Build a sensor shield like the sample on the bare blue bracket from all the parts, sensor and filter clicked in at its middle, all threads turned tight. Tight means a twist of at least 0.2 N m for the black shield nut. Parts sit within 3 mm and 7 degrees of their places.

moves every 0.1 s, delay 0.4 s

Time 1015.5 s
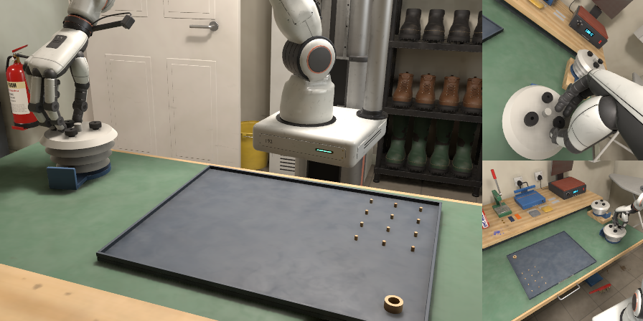C521 R402584519500600501459501409033t521539676i533593678m508594678r486557594l469555585e503485584

hold
hold
Rt500504500i500496500m501494500
hold
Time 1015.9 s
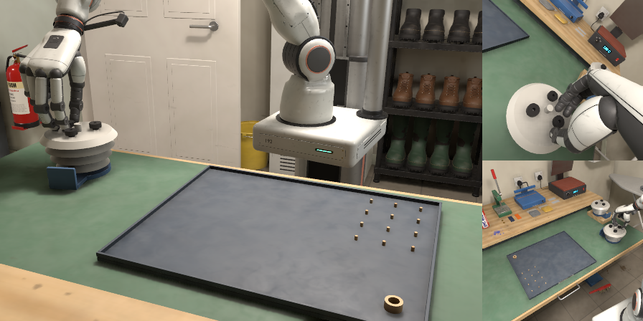C521 R402584519500600500475500403033t521539676i533593678m508594678r486557594l469555585e499487583

Rt500504500i500496500m500494499
Rt500504500i500495500m500494499
Rt500504500m500495500
Rt500499500i500495500m500496500
Ri500495500m500496500
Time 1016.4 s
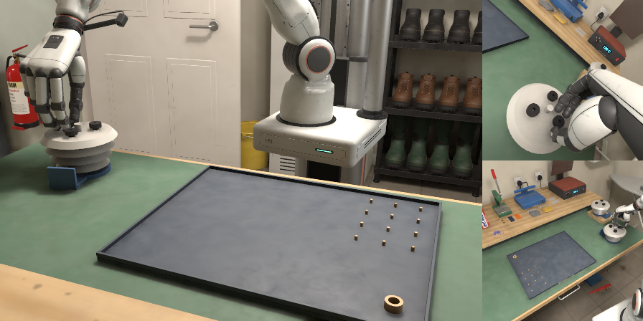C521 R402584519500600500474500403026t521542676i533590678m509589678r486557594l469555585e498487583

Ri500495500m500495500
Ri500495500m500499500
Rt500506499i500498499m500498499l501500499
Rt501518495i499494497m499494496r500501497l501501497
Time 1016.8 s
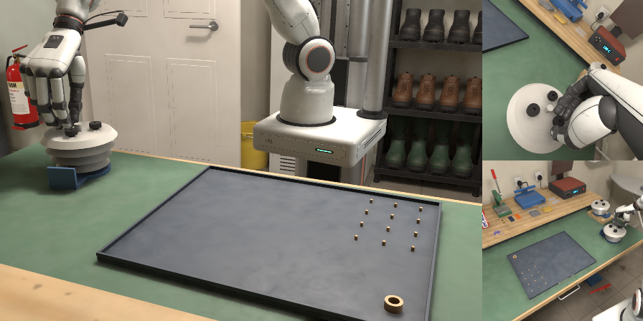C521 R402584520500600500474500403020t521543677i533585678m509584678r486557594l469555585e498487583

Rt503528491i498489495m499488494r500500496l501501496
Rt502522493i498490496m499490495r500500496
Rt502520494i498491497m500491496r500500496l501501496
Rt503522494i498490497m499489496r500500496
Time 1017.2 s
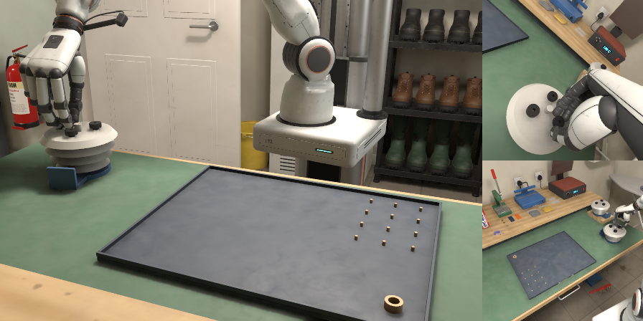C521 R402584519500600500474500403016t521544676i534581678m509581678r486557593l470556584e498487583

Rt503525492i497489496m499488495r500501496l501501497
Rr500501496l500500497
R501499500500504500500t503528490i497487495m500487493r500501496l500500497
R500499500501510500500r500501496l500501497
